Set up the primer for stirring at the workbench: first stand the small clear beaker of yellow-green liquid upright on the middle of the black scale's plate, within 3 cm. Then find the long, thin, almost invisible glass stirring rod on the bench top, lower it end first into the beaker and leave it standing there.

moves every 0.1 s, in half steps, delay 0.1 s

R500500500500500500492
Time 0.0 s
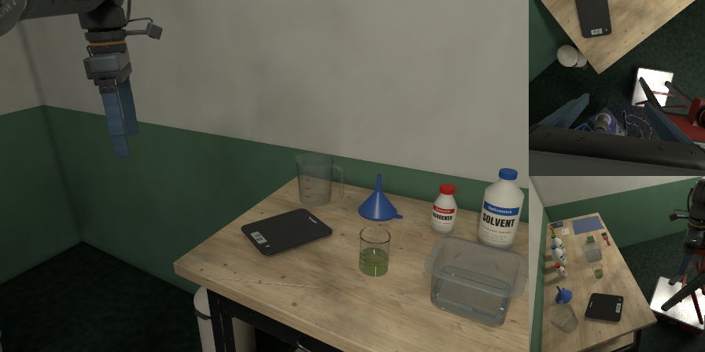C524 R428561439500600501517501401128e427502334

R506500500
R518500500
R543502500500498498500
R568508500501496496500
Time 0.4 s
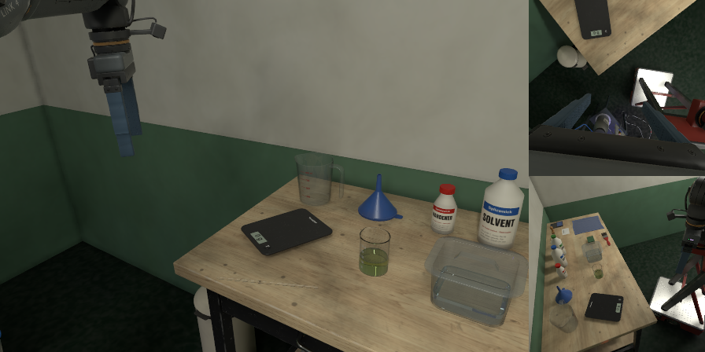C524 R431561439500600501517501402120e427502334

R587512499501492494500
R599518500502486490500
R605524500503482486500
R605526500504480484500
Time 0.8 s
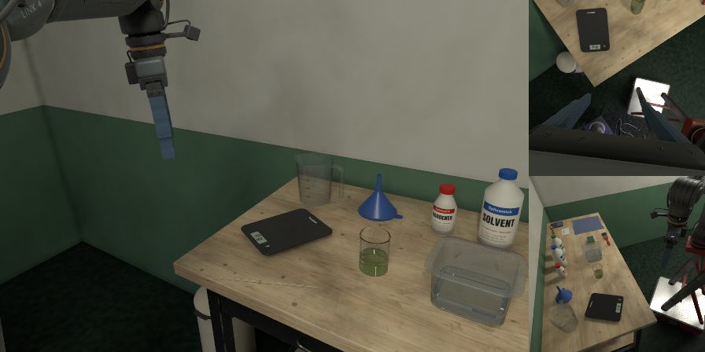C524 R451565439505600502525501403120e431502333

R601528499504480484500
R603532499506480485500
R601536499506480485500
R599538498506482485500
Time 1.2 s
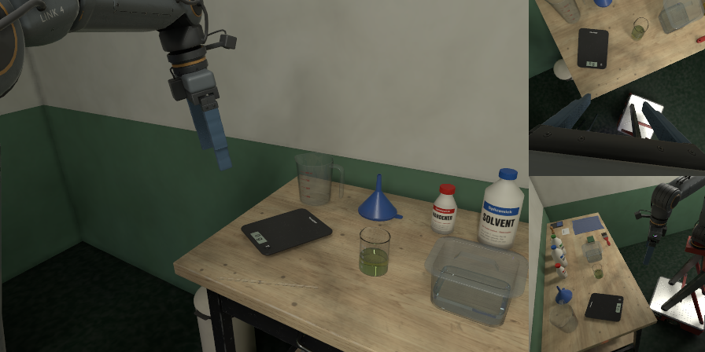C524 R474572439515599507540501408120e435501332

R598540502508482485500
R598542502508480485500
R595542501508480485500
R594544503510480486500
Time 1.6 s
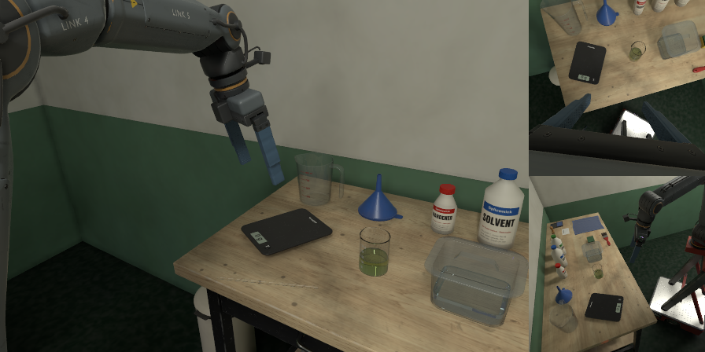C524 R495581439523596515553500415120e438502331

R594548505510480486500
R592550504510482486500
R589554506509482488500
R587554507511480488500
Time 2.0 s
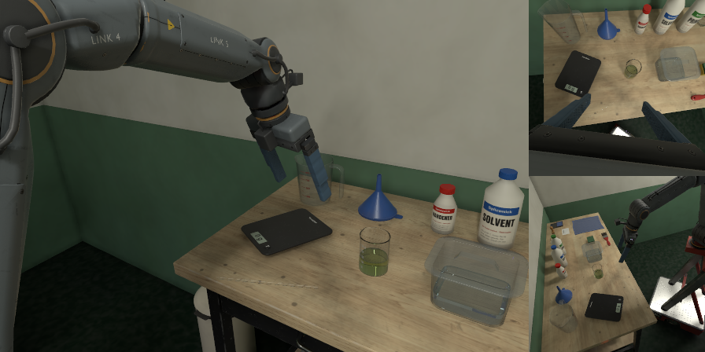C524 R518593440530592526566500425120e445503332

R586558511511480488500
R582558510511484490500
R579564514508488492500
R575568515505492495500
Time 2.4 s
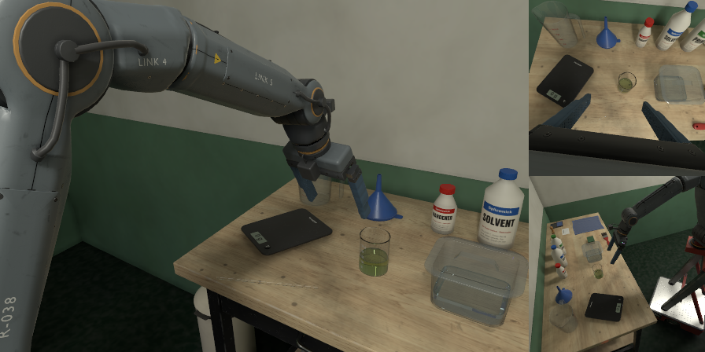C524 R535605442532588536575500434120e452506335

R564568518
R553568519
R538556520
R521536514
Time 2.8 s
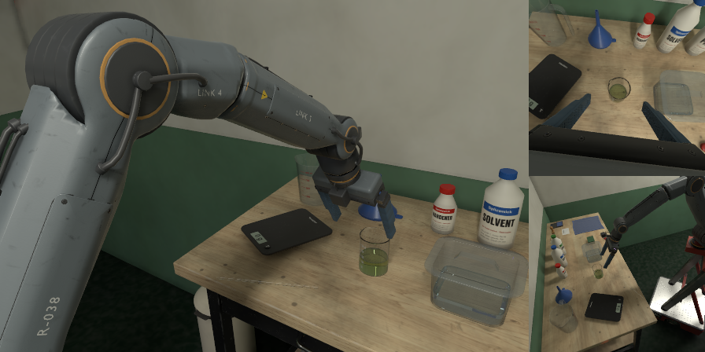C524 R549621446532587538576500436120e465515345

R508516508
hold
R500500500
hold
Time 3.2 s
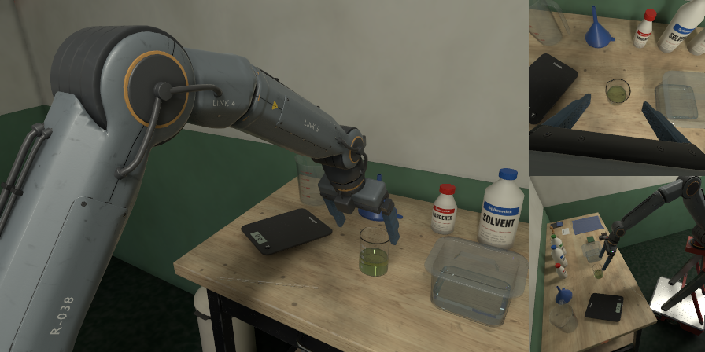C524 R550623447532587538576500435120e466516346

hold
R501506502
R506516508
R515534516
R521552524500500498478
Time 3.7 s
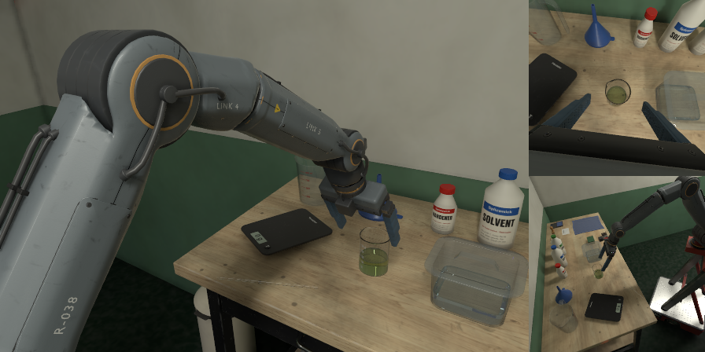C524 R551626448532587538576500435120e467517347

R526566529
R526566529
R524558527
R519546521
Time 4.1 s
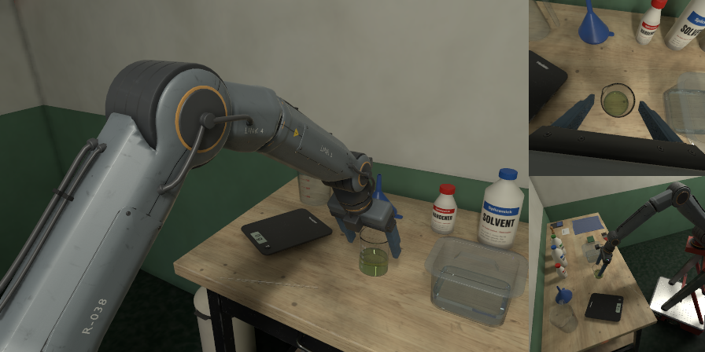C524 R557640454532587538576499435098e473526355

R513532516
R508520510
R503510503
R502504500
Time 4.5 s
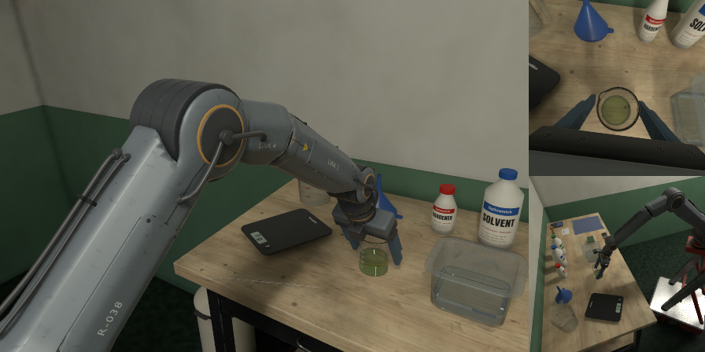C524 R559646457533587538576499435098e477532360

hold
R500498500500500500467
hold
hold
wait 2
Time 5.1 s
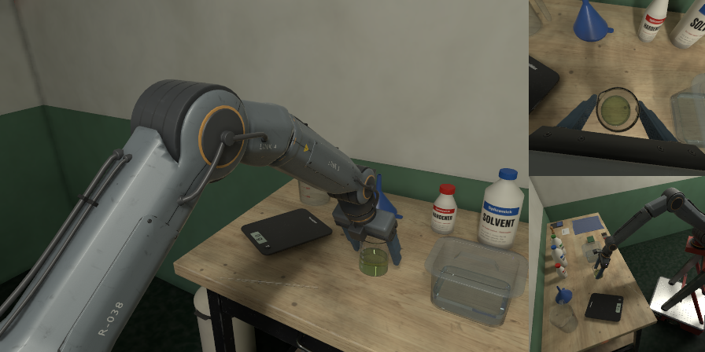C524 R559646457533587538576499435081e477532360

hold
R500498500
R500494500500500500493
R498486501500500500504
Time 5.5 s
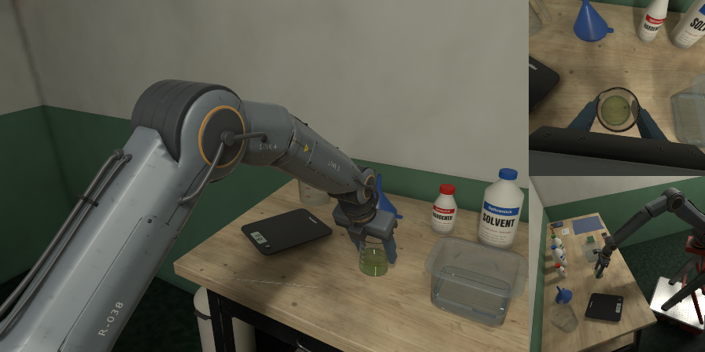C524 R559646457533587538576499435070e477532360

R497472503
R495462505
R495460505
R495464503
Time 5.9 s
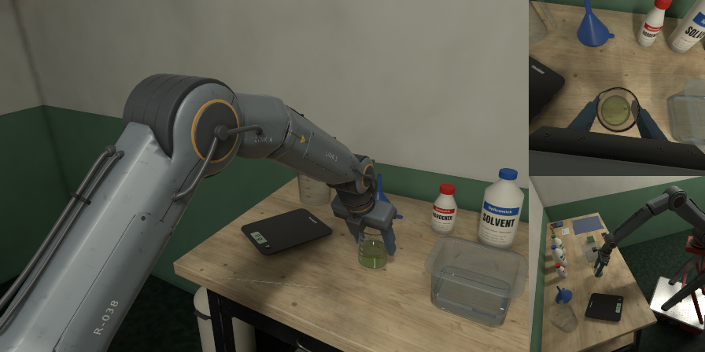C524 R559640458533587538576499435070e476530359

R498472501
R498482501
hold
hold
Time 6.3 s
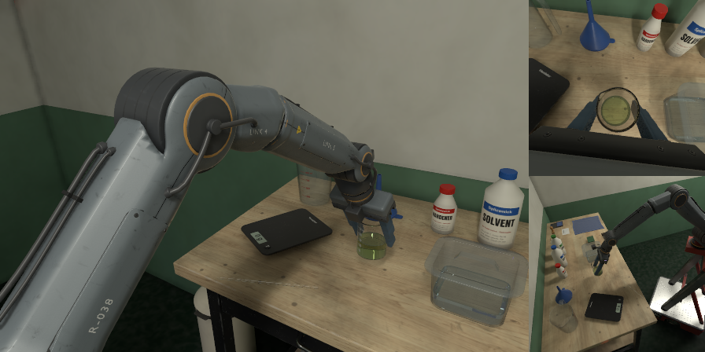C524 R558635459533587538576499435070e474528358

hold
R495496505
R487494511500498500500
R474490522500496500500
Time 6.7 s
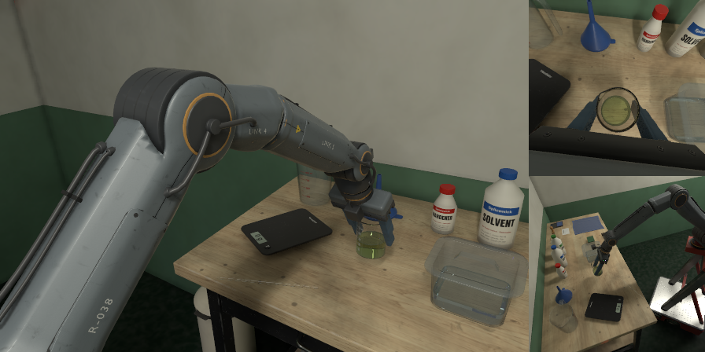C524 R557635459533587538576500436070e474528358

R463486534500494500500
R449484549500492500500
R438486559500488500500
R428488566502484500500
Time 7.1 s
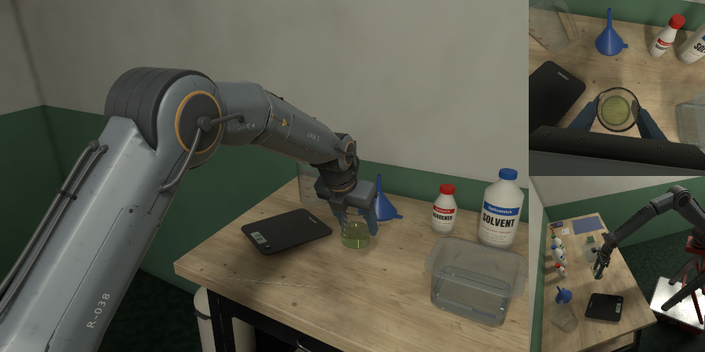C524 R548632468531587540580499440070e471528360

R427488568502482500500
R425492568500482502500
R425496570500482502500
R427502568502482500500
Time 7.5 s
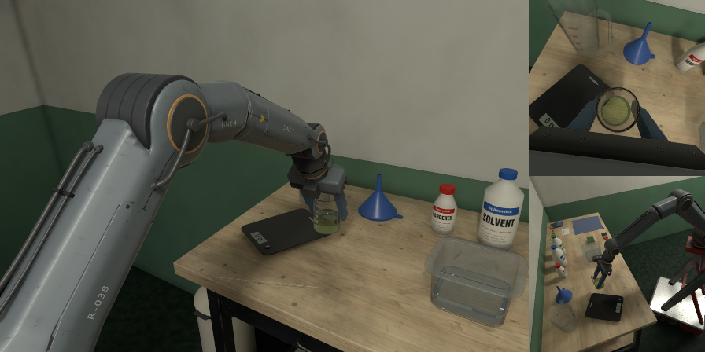C524 R532630483525587543587500451070e465530366

R427508568502484500500
R435512560500488500500
R444520552500490500500
R457526539
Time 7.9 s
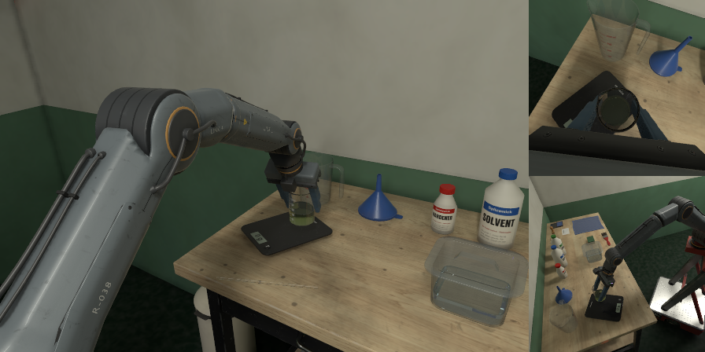C524 R515634499520587546592500461070e460537375

R470530528
R484528515
R492524506
R498516501
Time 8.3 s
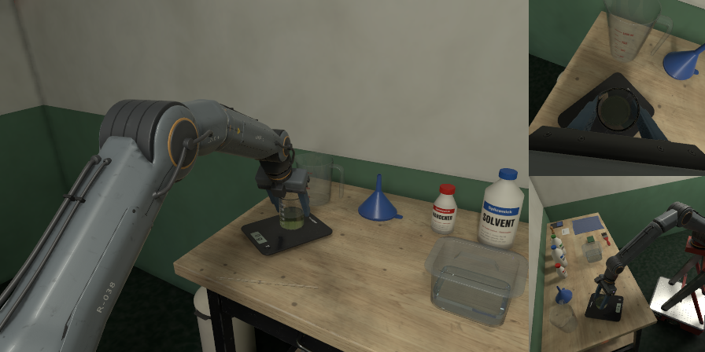C524 R511639503519587546592500462070e459540378

R500512500
R500506500
R498502500
hold
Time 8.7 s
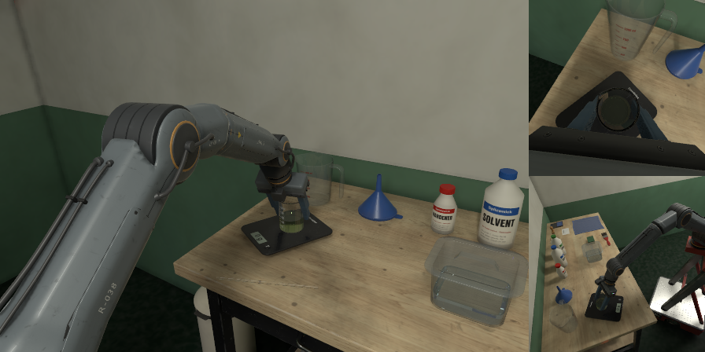C524 R511642503519587546592500462070e459542379

hold
hold
R500500498500500500530
hold
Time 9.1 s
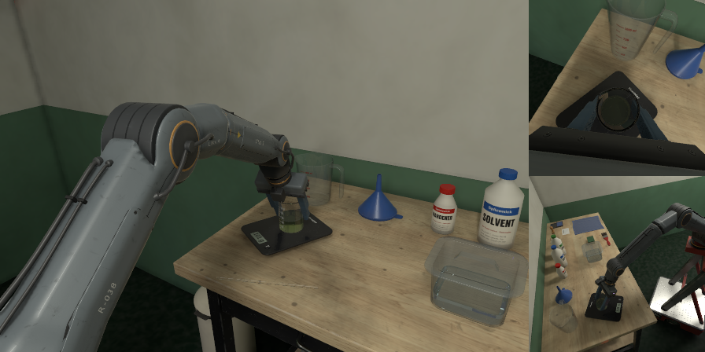C524 R511642503519587546592500462070e459541379

hold
R500500500
hold
hold
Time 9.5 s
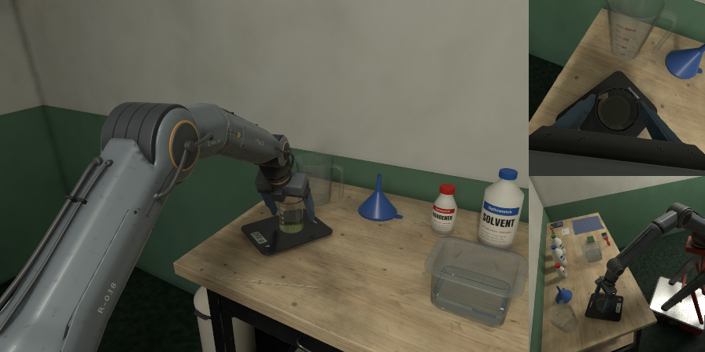C524 R511642503519587546592500462100e459541379

hold
hold
R498490493
R495476486
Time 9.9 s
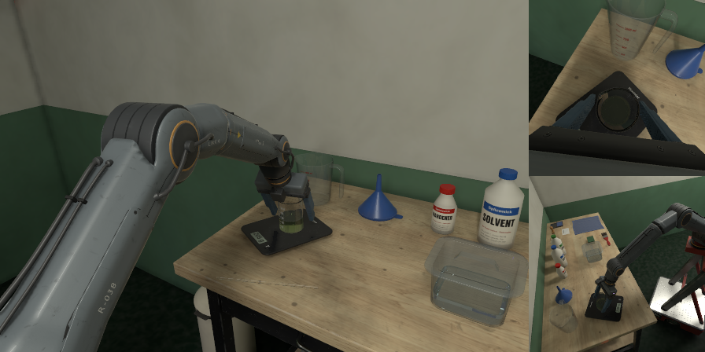C524 R511642503519587546592500462100e459541379

R490452475
R486432464
R482416448498506501500
R481416437493514502460
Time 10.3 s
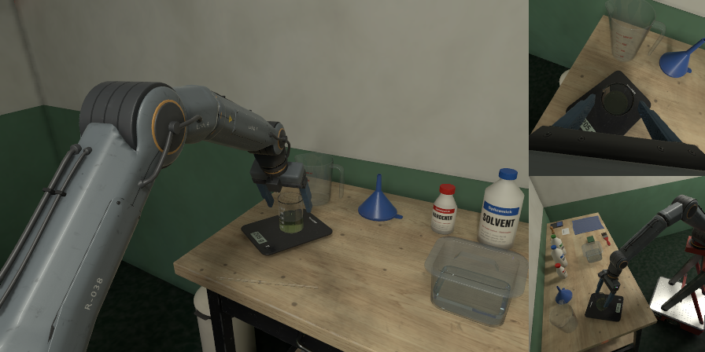C524 R508630496520587546592500461100e457533373

R482436434490530506460
R484462430485544509460
R485482428483548510500
R485492426485550511460
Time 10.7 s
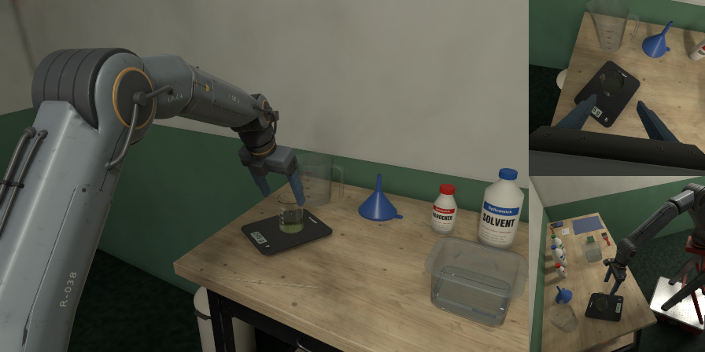C524 R504618482525591534580501440084e451522364

R485504428484550513460
R483512428486550515472
R484524432488548516500
R484530434490550516500
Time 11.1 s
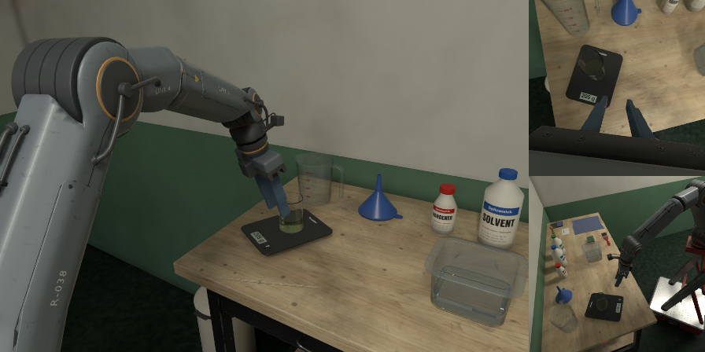C524 R500619466524596516552501415034e448519361

R482538440492550516500
R484544447494548517500
R484550455496548517500
R485554459498548518500
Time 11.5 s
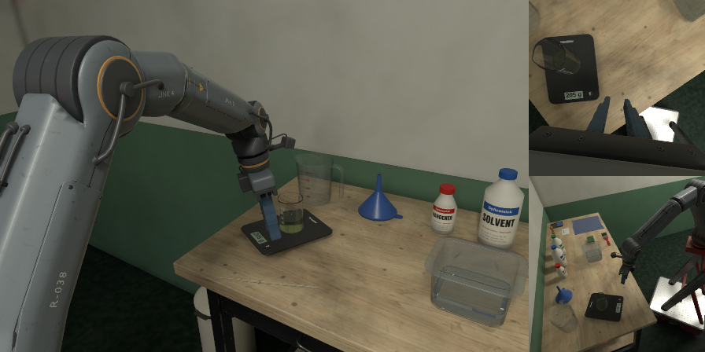C524 R496630452514599502512501401032e450519360

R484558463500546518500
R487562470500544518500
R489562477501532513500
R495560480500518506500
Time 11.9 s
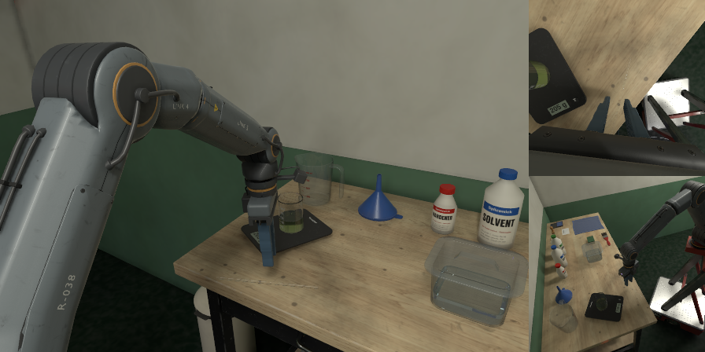C524 R494643446501600500481500402032e454521361

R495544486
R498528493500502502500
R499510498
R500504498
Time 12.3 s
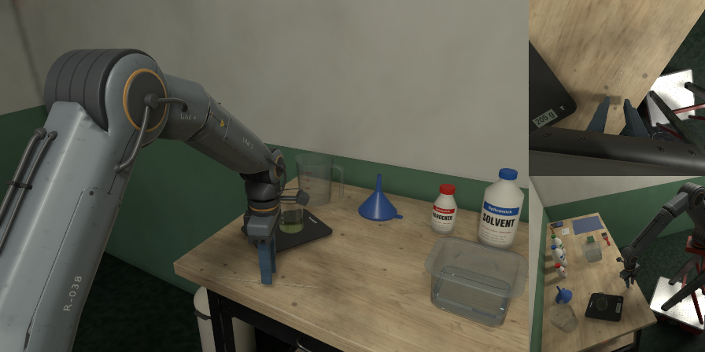C524 R493650444500600500477500403032e455522362

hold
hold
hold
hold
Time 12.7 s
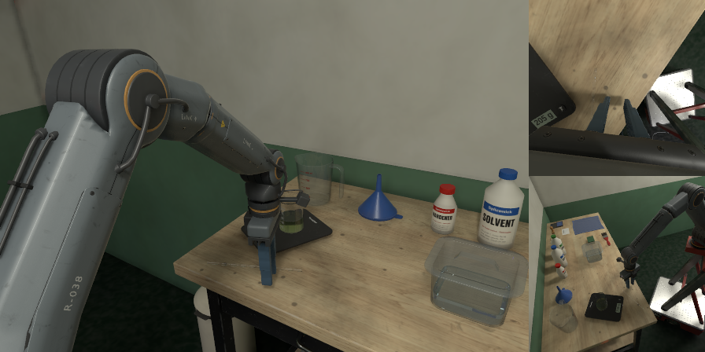C524 R493650443500600500477500403032e455522362

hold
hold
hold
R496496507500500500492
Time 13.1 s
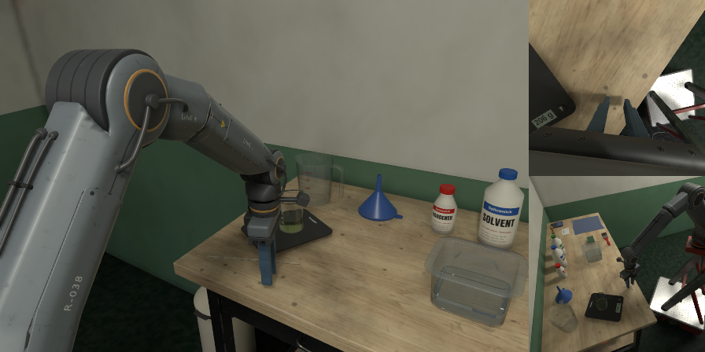C524 R493650443500600500477500403032e455522362

R492492516
R484490533
R478488548500498500500
R470490563
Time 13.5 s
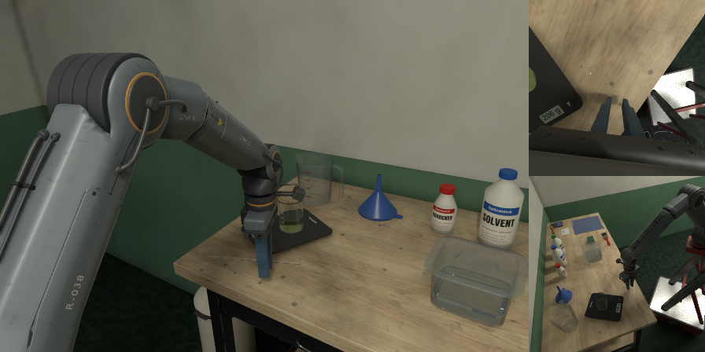C524 R490648449500600500478500403024e454523364

R466492572500498500500
R467498568
R472504555
R482504539
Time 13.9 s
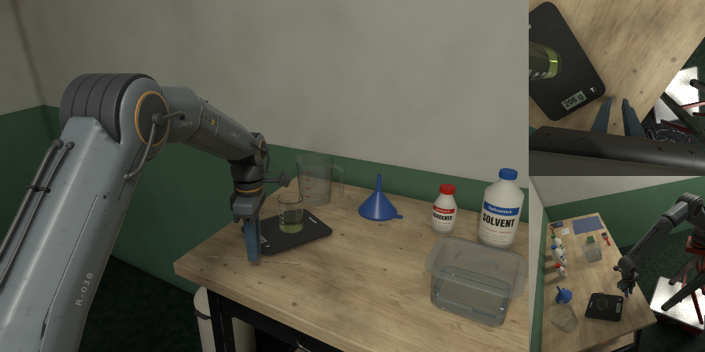C524 R483647463500600499479499402024e452530372

R488504524
R496502509
hold
hold
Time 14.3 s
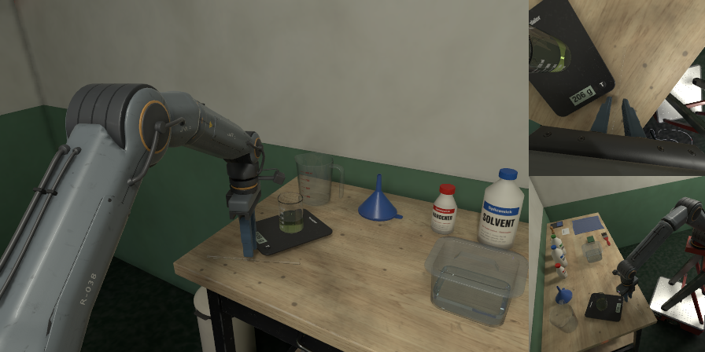C524 R481648468500600499479499402024e451534376

hold
hold
R500504498
R501508496
R503510495
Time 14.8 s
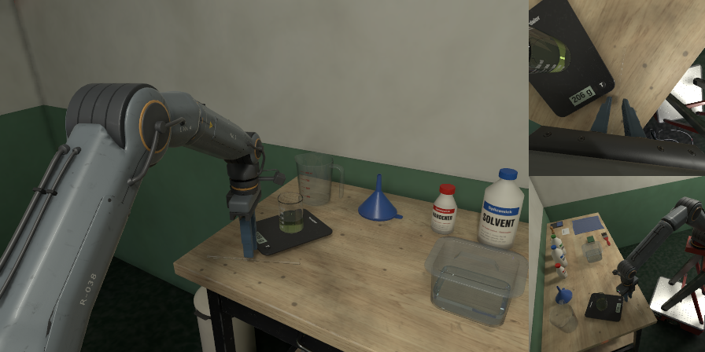C524 R481649468500600500479499402024e451534376

R503510495
R500512498
R500510500
R500510500
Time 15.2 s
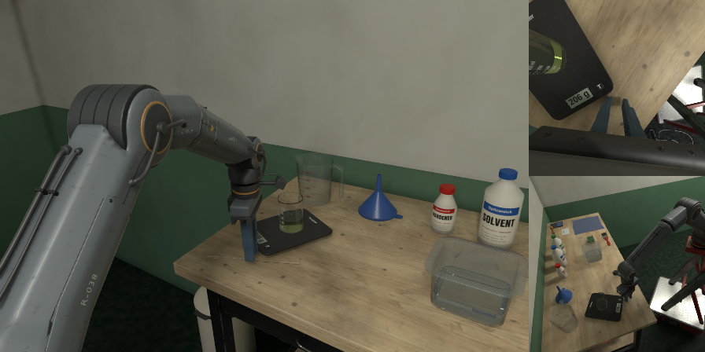C524 R482651467500600499479499402024e452534376

R500510498
R500510500
R500510500
R500510500
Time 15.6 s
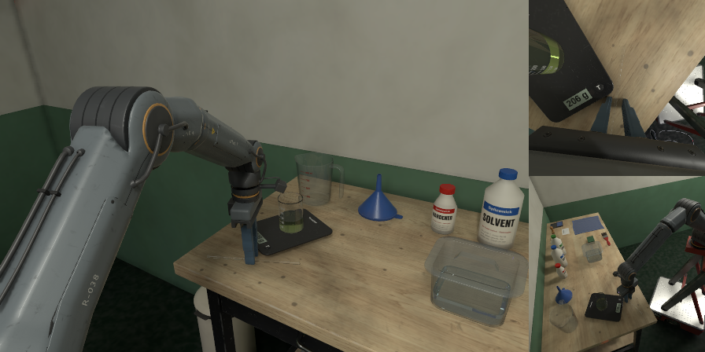C524 R482654467500600500479500402024e452535377

R499508498
R500508500
R500508500
R500500500
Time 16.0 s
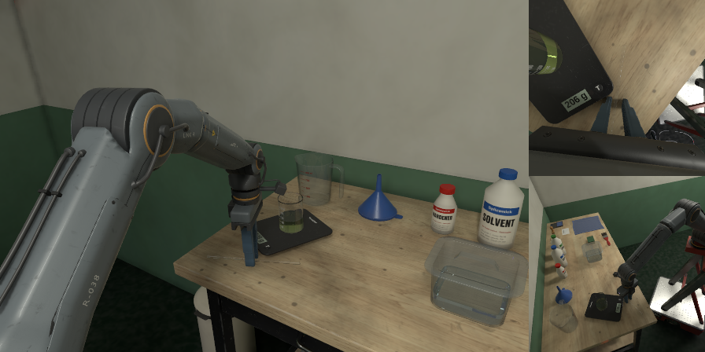C524 R482654467500600500479500402024e452536377

hold
hold
hold
hold
hold
R500500500500500500476
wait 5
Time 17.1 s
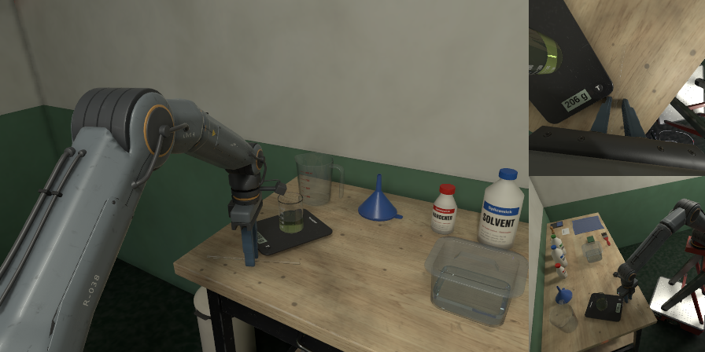C524 R482654467500600500479500402024e452536377

hold
hold
R500498500
R500490500
R502480500
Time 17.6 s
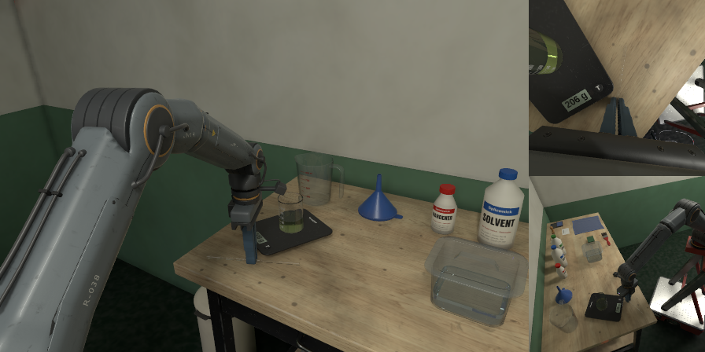C524 R482654467500600500479499402006e452536377

R503464503
R505456505
R503462505
R501478502
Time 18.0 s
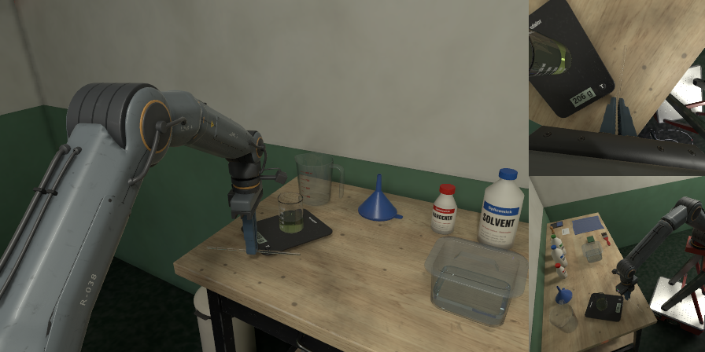C524 R482646468500600500479500402006e452534376

R502490500
hold
hold
hold
R500488500500500498500
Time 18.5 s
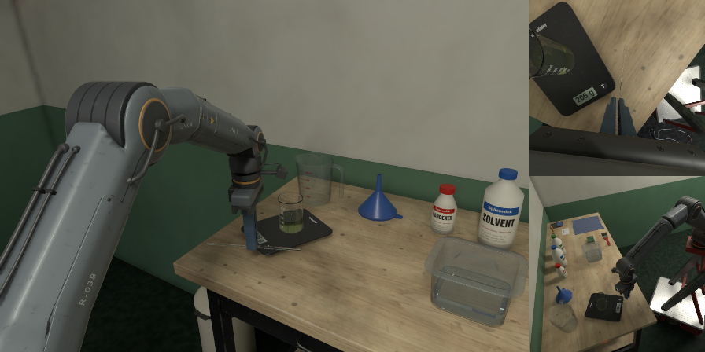C524 R483645468500600500479499402006e452533375

R501474502501498496500
R507454504499494489500
R515440508496490483500
R518432511496484476500
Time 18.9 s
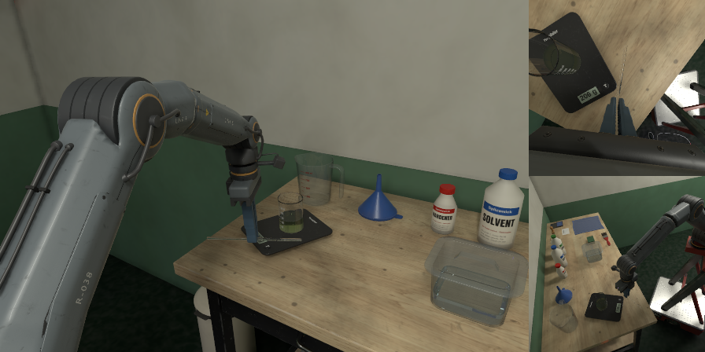C524 R484635469507600499483500401006e449531374

R522436512497480470500
R523436514498480468500
R525436516498480467500
R530440522500480467500
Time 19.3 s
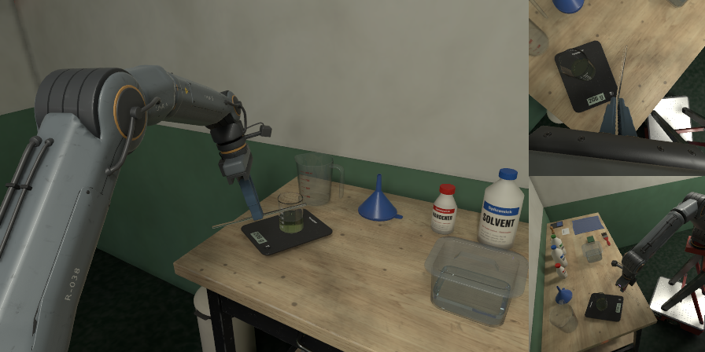C524 R489621472530595500499500400006e444528372

R531440526502480468500
R534442529502480468500
R535446532504480468500
R538448536506480468500
